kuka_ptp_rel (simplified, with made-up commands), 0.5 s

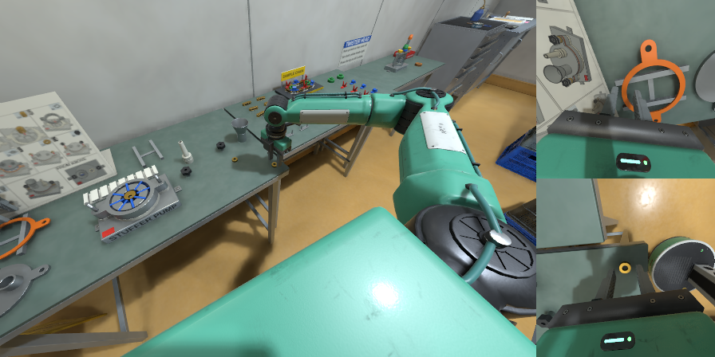R joints 87 57 -94 108 86 -84 -52, 553 -299 31, 0 0 -100, -97 -24 0, 38. L joints 85 50 -85 58 -93 89 -98, 713 517 54, -1 0 -100, -96 27 1, 28. Torso joints 576. Base. Camera 124 -36 522, 56 -31 -77, -48 -88 0

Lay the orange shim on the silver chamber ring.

L: PTP_REL {A1 -0.66, A2 -0.34, A3 -0.06, A4 -0.92, A5 0.12, A6 -0.58, A7 -1.76}
